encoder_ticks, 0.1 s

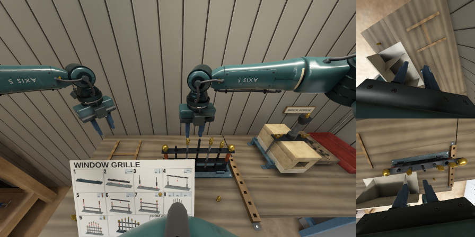R joints 110 24 -104 99 -73 82 67, 438 -60 304, 1 0 -100, 8 -100 0, 38. L joints 123 51 -125 98 -71 80 91, 471 286 300, 0 0 -100, 78 -63 0, 38. Torso joints 496. Base. Camera 116 0 618, 80 0 -60, 0 -100 0
3304,2324,864,3180,1217,2976,2810,38,3451,2625,625,3166,1245,2956,3078,38,496,0,0,2048

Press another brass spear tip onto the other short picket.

3322,2420,858,3321,1206,2969,2853,38,3451,2626,624,3166,1244,2955,3078,38,496,0,0,2048
